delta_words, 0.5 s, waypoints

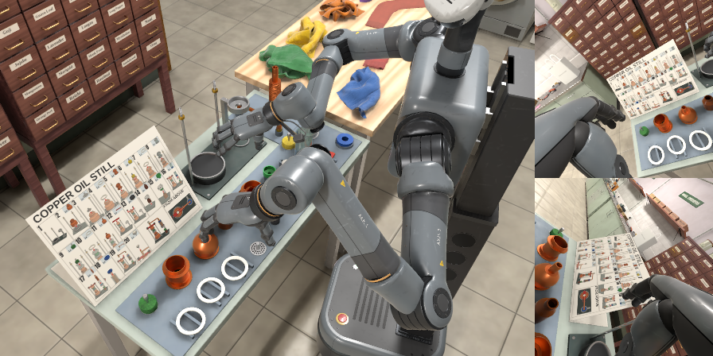R -80 942 959, -32 92 22, -91 -23 -34, 96, tips 17 -13 122, 29 106 123, 6 107 125, -18 107 121. L -53 776 557, 0 100 0, 95 0 -32, 96, tips 17 13 122, 29 -106 123, 6 -107 125, -18 -107 121. Base. Camera 1956, 0 74 67, 100 0 0

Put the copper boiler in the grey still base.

R right 33 down 37 near 24 tipnear 17 cw 23 tipright 16t500500500i500500500m500500500r500500500 L right 0 B500500500
